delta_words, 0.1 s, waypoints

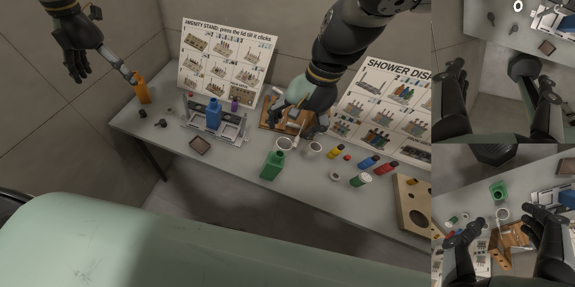R 196 346 274, 0 100 -1, -81 1 59, 66, tips 0 -42 145, 23 41 147, 0 41 147, -23 41 147. L -296 290 401, 0 100 0, 98 0 -20, 126, tips 0 76 145, 23 -74 147, 0 -74 147, -23 -74 147. Base. Head 12 57. Camera 597, 0 84 54, 100 0 0

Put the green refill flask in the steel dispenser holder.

R down 6 near 2 tipaway 0 open 2t500499500i500501500m500501500r500502500 L down 1 B499500499
